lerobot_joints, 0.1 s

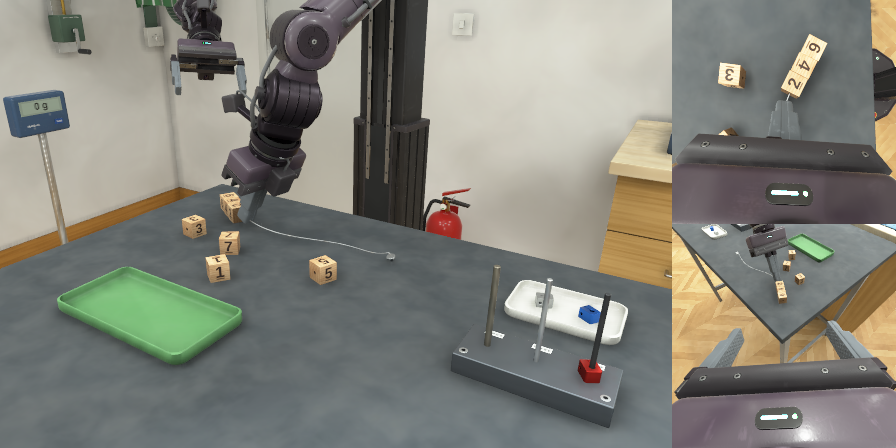R joints 7 69 -58 125 -4 -9 -144, 385 -83 166, 49 69 -52, 84 -53 10, 110. L joints 70 34 -112 60 -38 26 -148, 540 179 25, 0 -48 -88, -100 2 -1, 0. Torso joints 930. Camera 1057 781 334, -71 -59 -39, -64 77 0
{"right_j1.pos": 7.5, "right_j2.pos": 68.9, "right_j3.pos": -57.5, "right_j4.pos": 125.1, "right_j5.pos": -4.0, "right_j6.pos": -9.1, "right_j7.pos": -143.9, "right_grip.pos": 100, "left_j1.pos": 69.7, "left_j2.pos": 34.2, "left_j3.pos": -111.9, "left_j4.pos": 59.8, "left_j5.pos": -37.9, "left_j6.pos": 25.6, "left_j7.pos": -148.5, "left_grip.pos": 0, "t1.pos": 930.2}

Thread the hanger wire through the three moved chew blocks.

{"right_j1.pos": 7.5, "right_j2.pos": 68.9, "right_j3.pos": -57.5, "right_j4.pos": 125.1, "right_j5.pos": -4.0, "right_j6.pos": -9.1, "right_j7.pos": -143.9, "right_grip.pos": 100, "left_j1.pos": 69.7, "left_j2.pos": 34.3, "left_j3.pos": -111.9, "left_j4.pos": 59.8, "left_j5.pos": -37.9, "left_j6.pos": 25.7, "left_j7.pos": -148.6, "left_grip.pos": 0, "t1.pos": 930.2}
